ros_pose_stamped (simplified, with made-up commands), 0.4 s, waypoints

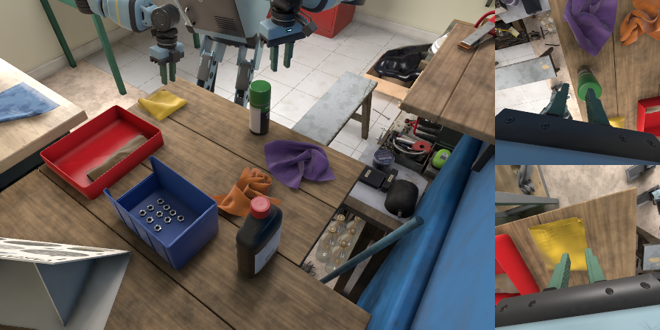R 447 20 75, 19 -5 -98, -95 24 -19, 26. L 484 437 253, 1 -1 -100, 76 -64 1, 30. Base. Camera 1253 669 750, -60 -26 -75, -39 92 -1
right_pose: {position: {x: 0.4466, y: 0.0196, z: 0.0745}, orientation: {x: -0.611, y: 0.786, z: -0.078, w: 0.059}}
right_gripper: {position: 0.0264}
left_pose: {position: {x: 0.4844, y: 0.4371, z: 0.2530}, orientation: {x: 0.907, y: 0.422, z: 0.001, w: 0.005}}
left_gripper: {position: 0.0299}
base: {forward: 0.0000, left: 0.0000, turn_left: 0.000}

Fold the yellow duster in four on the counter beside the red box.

right_pose: {position: {x: 0.4470, y: 0.0297, z: 0.0705}, orientation: {x: -0.610, y: 0.786, z: -0.079, w: 0.063}}
left_pose: {position: {x: 0.4834, y: 0.4497, z: 0.2544}, orientation: {x: 0.898, y: 0.440, z: 0.001, w: 0.001}}
base: {forward: 0.0000, left: -0.0002, turn_left: 0.000}
